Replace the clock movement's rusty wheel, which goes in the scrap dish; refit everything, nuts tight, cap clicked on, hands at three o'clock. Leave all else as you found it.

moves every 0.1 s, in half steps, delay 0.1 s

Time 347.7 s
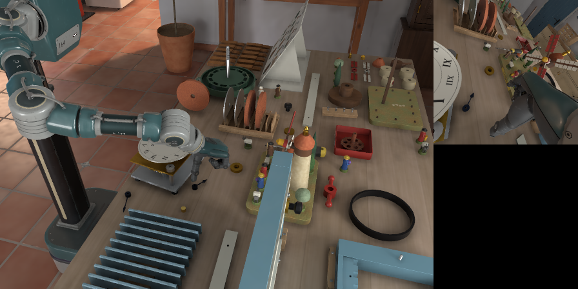C538 R497675447500600499586500551056t515498624i515595626m506543574r490540566l479539560e396615429

R487484515486548507500t500512500i500489500
R486494517482560509500t500512500i500488500e498488496
R488498518480564509500t500511500i500489500e511500506
R487500515480568509500t500511500i500489500
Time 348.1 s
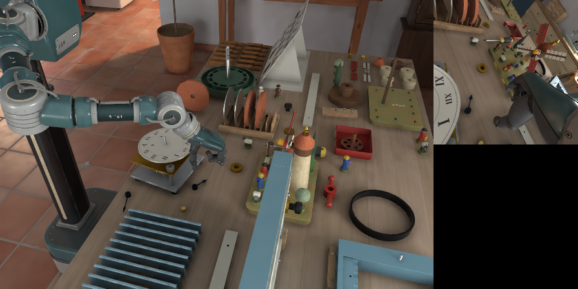C538 R495673449493599490598509518036t515512624i515582626m506543574r490540566l479539560e396611428

R489498514480572509500t500508500i500495500
R489500514478572508500t500502500i500495500
R489498514478572508500t500502500
R489498514480572509500t500502499i500495499r500500499l500500499e563502546
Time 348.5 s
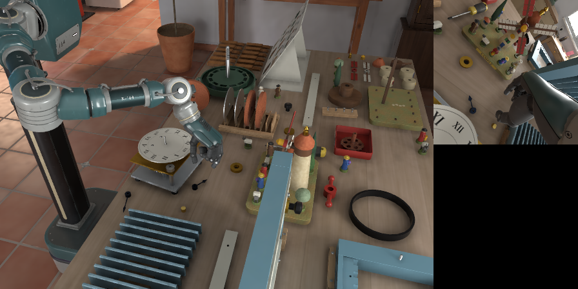C538 R492673451480596483593513465024t515519625i515573626m506543574r490540566l479539560e405612434

R487500513478572511500t500501500i500499500l500501500e565502553
R487500513478572511500t500501500e566498559
R487502513478572511500e565502566
R487514513478570511500e561514573
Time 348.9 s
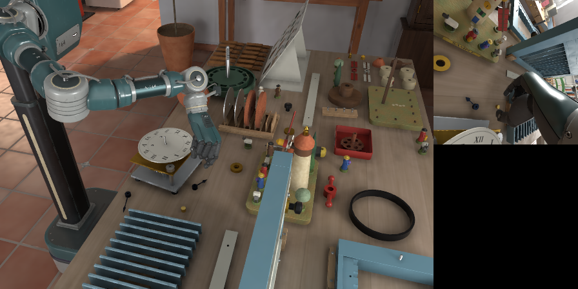C538 R489673453464592484560509421021t515521624i515572626m506543574r490540566l479539560e418612446

R484536513481568510500r500500501
R487562510485552509500l500499500
R489578507491530505500
R492568504496514502500
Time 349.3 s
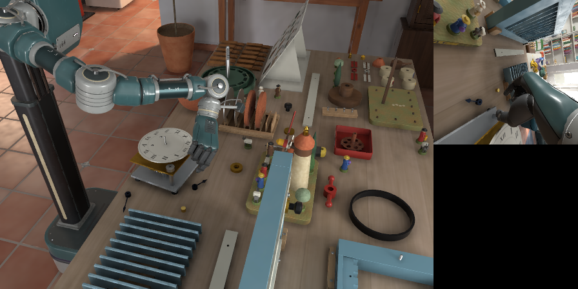C538 R487682455453588491521501402021t515521624i515572626m506543574r491540566l479539560e427620460

R496546502
R499522502
hold
hold
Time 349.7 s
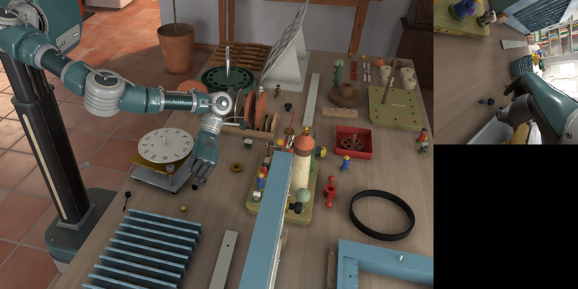C538 R486691455452587492517500401021t515521624i515572626m506543574r491540566l479539560e427624463

hold
R496502502
R496506502
R496508502
R496508502
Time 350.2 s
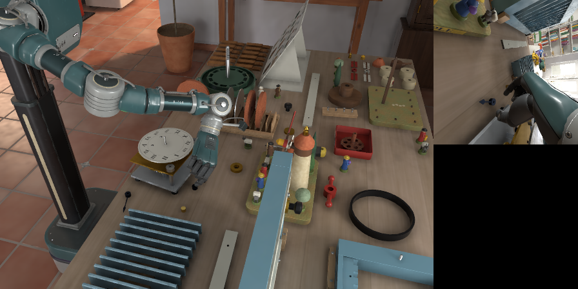C538 R486693455452587492517500401021t515521624i515572626m506543574r491540566l479539560e427624463

R494510501
R494510501
R496508502
R496508502
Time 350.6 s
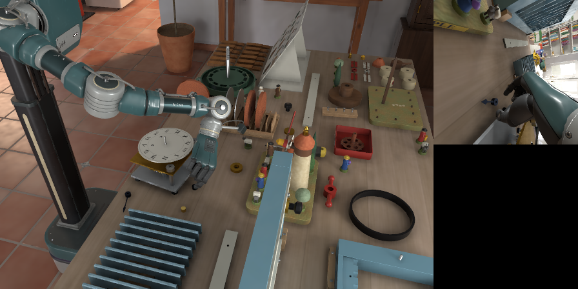C538 R485695455452587492517500401021t515521624i515572626m506543574r491540566l479539560e427625463

R496510502
R496510502
R496510502
R496510502
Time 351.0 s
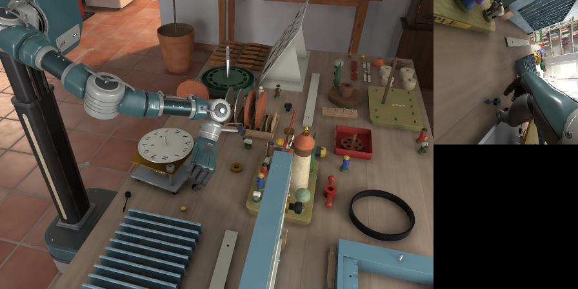C538 R485697455452587492517500402021t515521624i515572626m506543574r491540566l479539560e426627464

R496510502
R496508502498498499500
R499508502
R499510502
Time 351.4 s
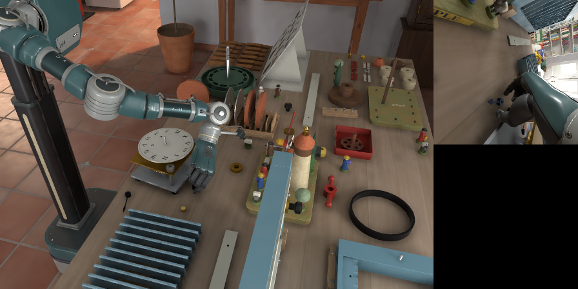C538 R485700455452588491518500402021t515521624i515572626m506543574r491540566l479539560e426628464

R497510503
R497498503
hold
hold
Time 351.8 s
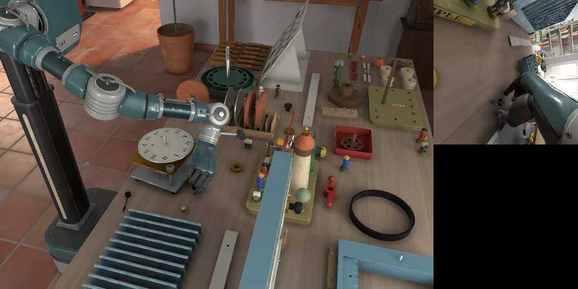C538 R485700455453588491518500402021t515522624i515572626m507543574r491540566l479539560e426628465

hold
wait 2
Rt500504500i500495500
R496500502500502503500t500505500i500494500
Ri500494500
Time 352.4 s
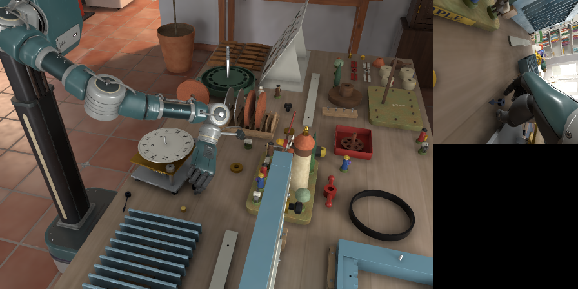C538 R485700455452587491517500402017t515524624i515569626m507543574r491540566l479539560e426628465

Rt500504500i500493500
Rt500504500i500493500
Rt500504500i501492499
Rt500504500i501491499
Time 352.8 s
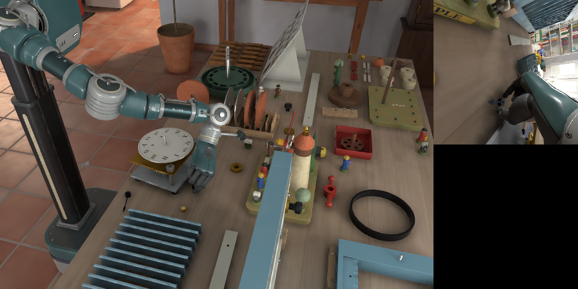C538 R484700455451587491517500401010t515529624i515564626m507543574r491540566l479539560e427628465

Rt500504500i501492499
Rt500504500
Rt500503499r500500499
Rt501507498i502491497m500500498r500500497l500501498
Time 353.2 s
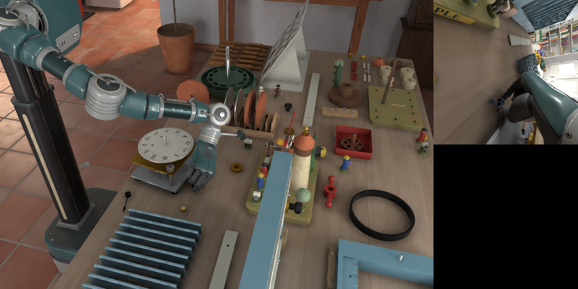C538 R484700455451587491517500401005t515531625i515560626m507543574r491540566l479539560e427628465

Rt501510497i502489496m500500497l501500497
Rm500500497r500500497l501500497
Rt501511497i502488496m500500497r499500497l501501497
Rm500500497l501500497
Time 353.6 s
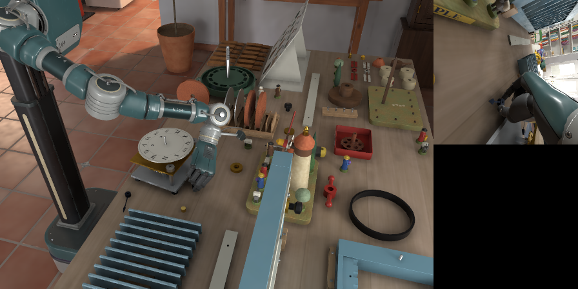C538 R484700455451587491517500401004t515532624i516559626m507543571r491540563l479539557e427628465

Rm500500497r500500497l500500498
Rm500500497l500500498
Rm500500497r500501497l500500498
hold
R497498503m500500497r500501498l500501498
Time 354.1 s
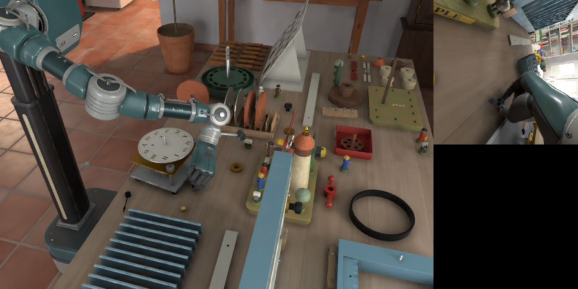C538 R484700455451587491517500401004t515532624i516559626m507543566r490541558l479539553e427628465

R497484503
R499468502t501509498i502490497m500501498r500501498
R499456502t501506498i501493498r499501499l500501500
R499452502t500505499i500494499m500501501r499501501l500501501
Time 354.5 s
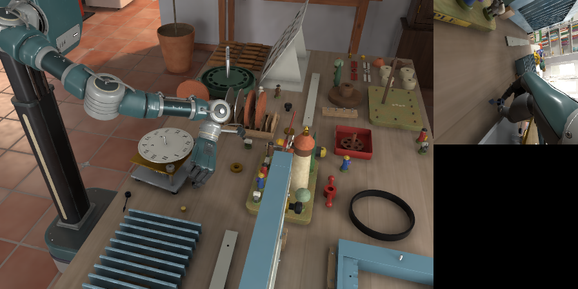C538 R485695455452587492517500402005t515532624i516559626m507544564r490542557l478541551e426626463

R499452502m500500502r500500502l500500502
R499452504m500500503r500500502
R497452503t501506499i501494498r500500502l501499502
R497454503
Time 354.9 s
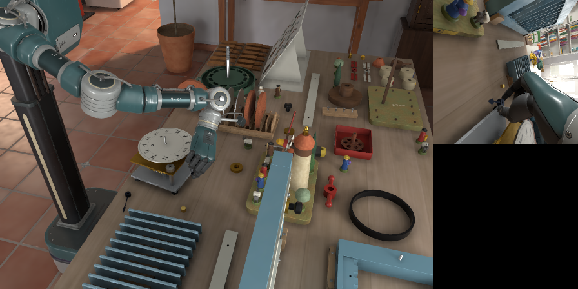C538 R484683455452587491517500402006t515531625i516559626m507544567r490542559l479540554e426621459

R499454502
R497452503e505472491
R498452506500498500500
R500452510500494500500
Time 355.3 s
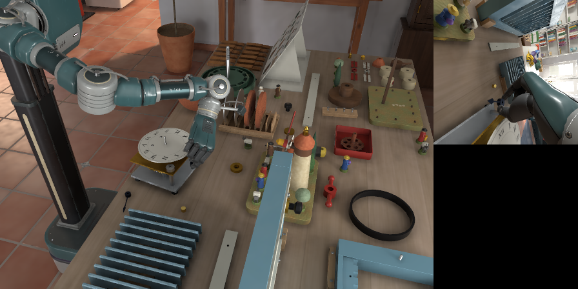C538 R484674455452587491518500402006t516531625i516559626m507544567r490542560l479540554e426616456

R499454517500490500500e502470491
R498458524500486500500e502464491
R497464542500472500500e500458490
R497472560500458500500e505450494
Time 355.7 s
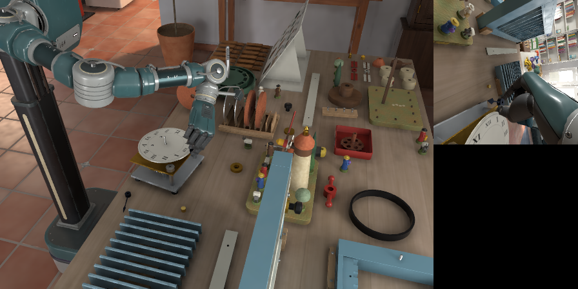C538 R484666460453587485531500405006t516531625i516559626m507545567r490542560l479540554e426609453

R496484574500446500500e505442497
R495494579502440501500e507450504
R494498580502436501500e505468504
R494500577500436500500t500506498m500499501e502484501
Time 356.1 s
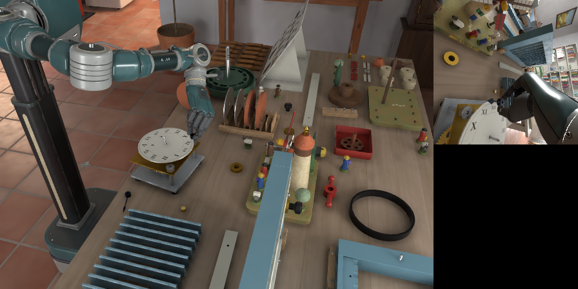C538 R484664476464587466569500427006t516531625i516559626m507545567r490542560l479540554e427598453

R493502575500436500500e501488498
R495498573503436500500
R492498573503436500500
R493498572500436500500t500507498i501492497m500500499
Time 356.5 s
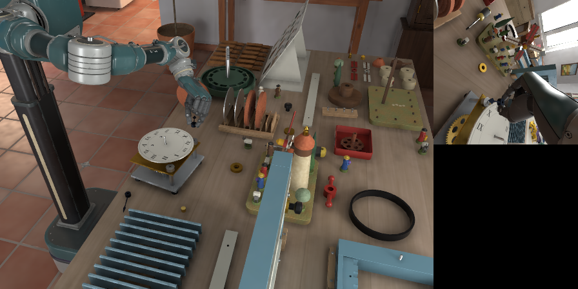C538 R484664491484587454595500468005t515531624i516559626m507544568r490542560l479540554e426596453

R493500572500436500500t500506499i501494498
R493500572501436498500t500507498i501493498
R493500572501436498500t500509498i501492498m500501499r500500499l500501499
R493500575502436501500t500510497i501491497m500501498r500500498l500501498
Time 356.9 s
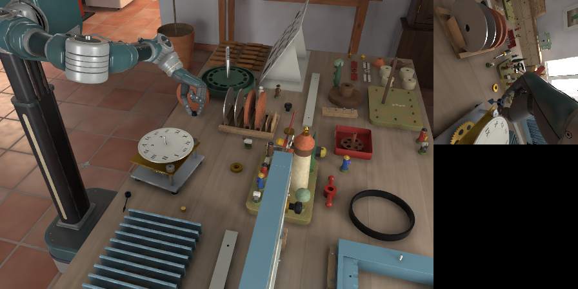C538 R483664506508587451599500516005t515531624i516559626m507544567r490542560l479540554e425595452

R494506577502436501500t501510497i502490496m500500497r500501497
R494522577501440498500t501511497i502488496m500500497l500501498
R495558560501454498500r500501498
R495594537500470500500e507552514
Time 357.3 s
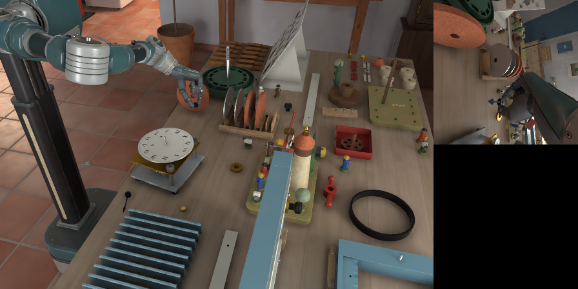C538 R483670522527587459583500556005t515532624i516559626m507545564r490543557l478542552e426598453

R496610517500486500500e506562518
R498606506e502566517
R499586502e497558510
R497564500e497544510
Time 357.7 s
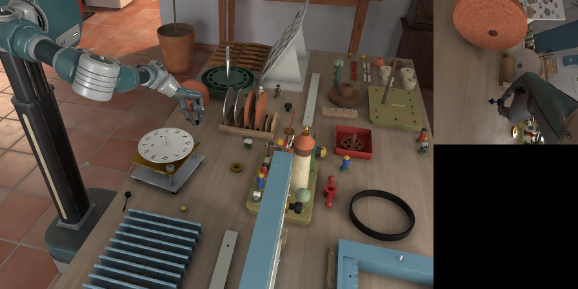C538 R483692524530587461579500561005t515532624i516558626m507545563r490543556l478542551e427611456

R497544503t501509498i501491497
R497530503t501506498i501494498
R499516502500500500500t501505499i501495499m499500502r500499502l501499501
Rm499500503l501499502
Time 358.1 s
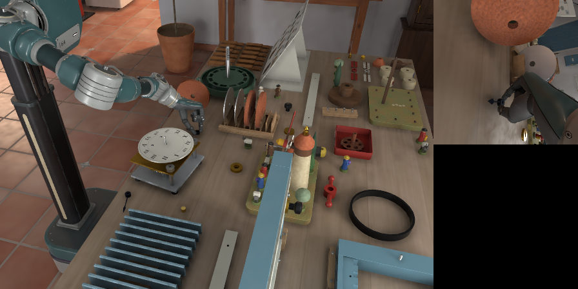C538 R483699524530587461579500561005t515531624i516559626m506544564r490542557l478541552e427616458

Rr500499503
Rm500500502l500499502
hold
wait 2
R502500501
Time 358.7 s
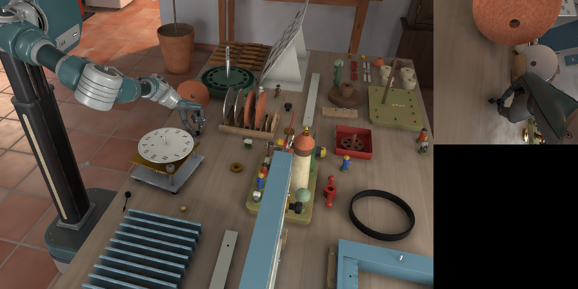C538 R483699524530587461579500561005t515531624i516559626m506544567r490542560l478540554e427616458

hold
hold
hold
R497500503
R497504503
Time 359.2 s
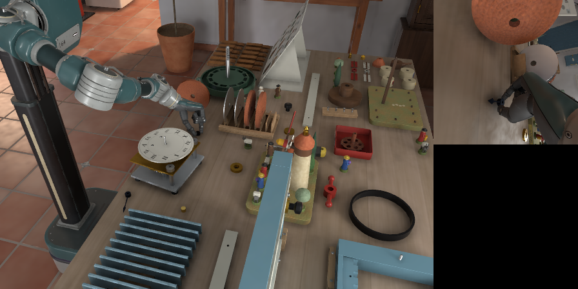C538 R483699524530587461579500561005t515531624i516559626m506544567r490542560l478540554e427616458

R499508502
R499508502
R499500502t500503499i500497499
Rt500501500i500501500
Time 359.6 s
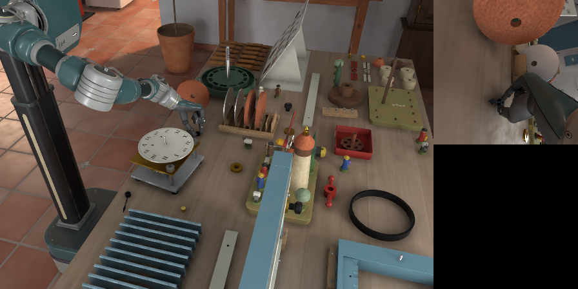C538 R483700524530587461579500561006t515531625i516559626m506544567r490542560l478540554e426617458

Rt500499500i500501500
Rt500499500i500502500
Rt500498500i500503500
Rt500497500i500504500
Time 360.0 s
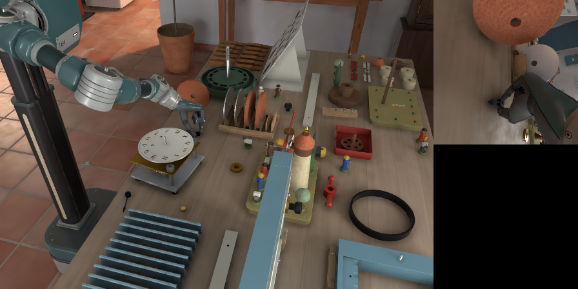C538 R483700524530587461579500561008t515529625i516560626m506545567r490542560l478540554e426617458

Rt500492500i499512500m500500502r500500502l500500502
Rt500491500i499516499m500498504
Rt500495500i499515499m500499505l500500503
R499498502i500505499m500499504r500500502
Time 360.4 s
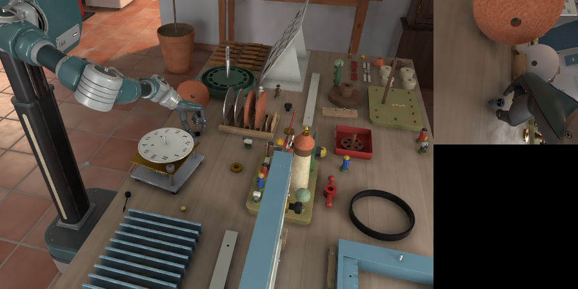C538 R483700524530587461579500561024t515521625i515575625m506543571r490542562l478540556e426617458

Ri500498500m500501503
Ri500495501r500500502l500500501
Rr500500502
R499496502i500498500l501500501
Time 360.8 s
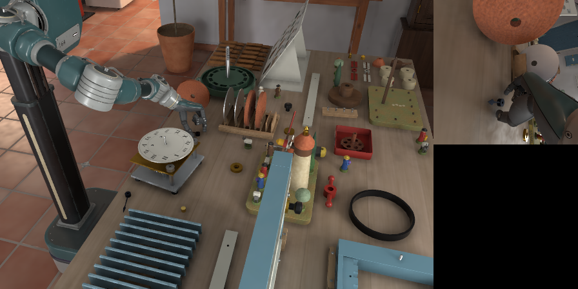C538 R483700524530587461579500561023t515521625i515573626m506544574r490542564l478540558e426617458

R499482502503498503500r500499501
R500474500508496509500r500499501
R503480497517490524500l500499501
R503490497526484534500r500499501
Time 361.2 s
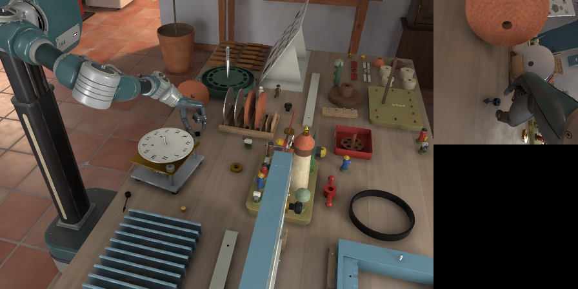C538 R483696523520593470576504565022t515521625i515572625m506544574r490541565l479539559e426612455

R505492497529484534500e500442484
R504496498527486530500
R504496498524488527500e512448510
R504496498521490525500e510470510
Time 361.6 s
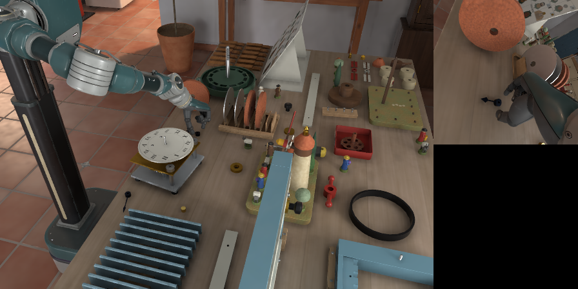C538 R483696523503599488568507573022t515521625i515572625m506544574r490540566l478539560e427600454

R506496499518490522500e498508499
R503500500518490522500
R500502497521488528500e479580485
R500504497528484536500
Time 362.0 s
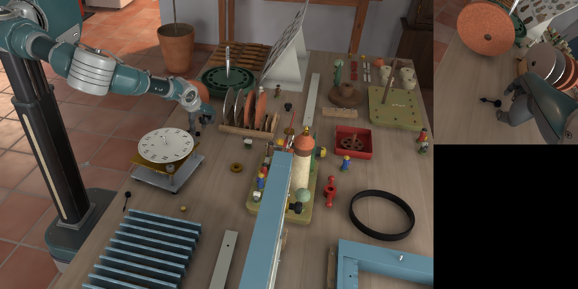C538 R484695523485599502561508579022t515521625i515572625m506544574r490540566l478539560e425608452

R501504496534482541500
R504502501535480542500
R503502503531482538500
R502502501527484533500
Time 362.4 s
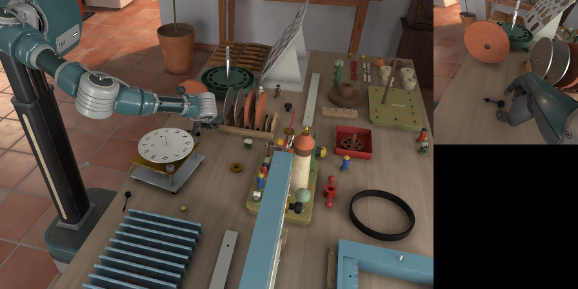C538 R484696523452585523546502589022t515521625i515572625m506544574r490540566l478539560e426624461

R498502499519490521500
R497500500508496509500
hold
hold
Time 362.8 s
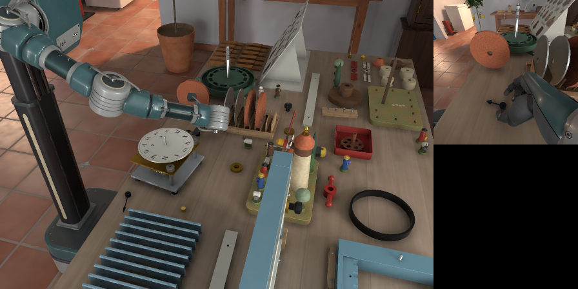C538 R484696523446580526543499590022t515521625i515572625m506544574r490540566l478539560e428628469

hold
R497502503
R499508502
R497510500
R496510502
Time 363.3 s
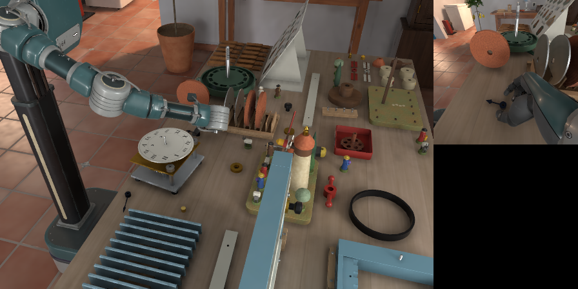C538 R484697523446580526543500590022t515521625i515572625m506544574r490540566l478539560e428629470

R499510502
R499494502
hold
hold
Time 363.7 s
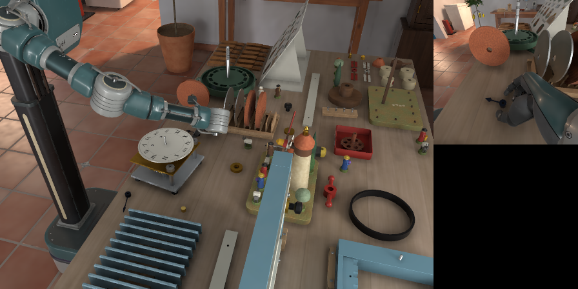C538 R484697522446580526543500590022t515521625i515572625m506544574r490540566l478539560e428629470

hold
R497500503
hold
R497500503
R499504502499500502500
R499508502
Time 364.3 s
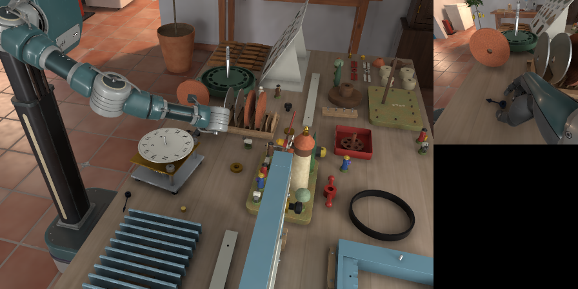C538 R484697523446580526543500590022t515521625i515572625m506544574r490540566l478539560e429629471

R497508503
R497508503
R497508503
R497508503500498500500
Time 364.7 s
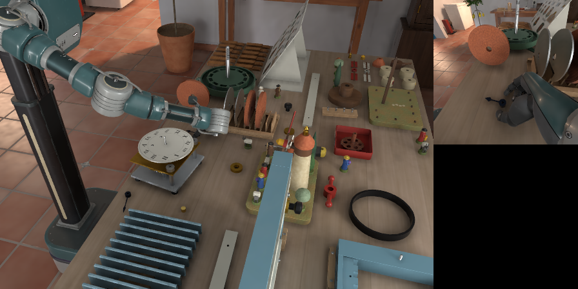C538 R484700523445580526543500590023t515521625i515572625m506544574r490540566l478539560e429631473

R496498502500500500500
Rt499501499
hold
hold
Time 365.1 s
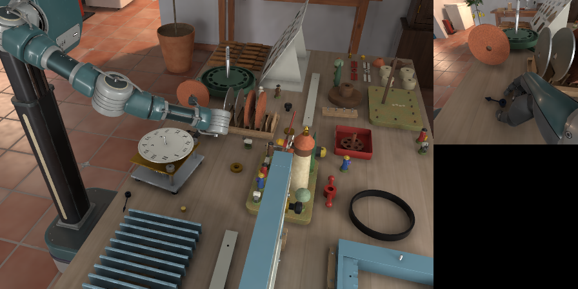C538 R484700523445580526543500590022t515521624i515572625m506544574r490540566l478539560e429631473

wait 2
Rt500501500i500498500
Rt500504500i500496500
Ri500495500
Ri500495500
Rt500503500i500495500
